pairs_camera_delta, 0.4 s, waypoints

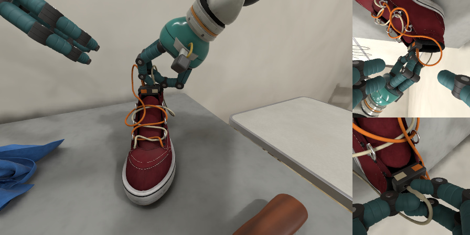R -52 -79 349, -61 44 66, -79 -46 -42, 0, tips 0 0 123, 12 7 133, -12 -1 126. L -145 -110 251, 64 40 66, -51 -42 75, 60, tips 0 39 138, 12 -37 138, -12 -38 138. Base. Head -12 30. Camera 1059, 0 -87 -50

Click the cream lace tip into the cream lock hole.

R: position x=+6 y=+10 z=+8 rotation rx=-0.2 ry=+0.7 rz=-0.6 thumb thumb_x=+0 thumb_y=+7 thumb_z=-4 index index_x=+0 index_y=-19 index_z=-13 middle middle_x=+0 middle_y=-7 middle_z=-3 | L: position x=+0 y=-1 z=+1 grip=+1 thumb thumb_x=+0 thumb_y=+1 thumb_z=+0 index index_x=+0 index_y=+0 index_z=+0 middle middle_x=+0 middle_y=+0 middle_z=+0 | base forward=+0 left=+0 turn_left=+0.0
